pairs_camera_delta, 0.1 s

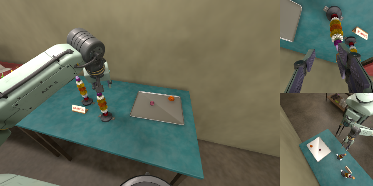R -175 -33 505, -14 37 92, -96 18 -22, 45. Base. Head 8 39. Camera 599, 0 -77 -63

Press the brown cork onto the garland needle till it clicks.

position x=+40 y=-9 z=-8 rotation rx=-0.3 ry=+0.2 rz=-0.1 | base forward=+0 left=+0 turn_left=+0.0 | head pan=+0.1 tilt=+0.0
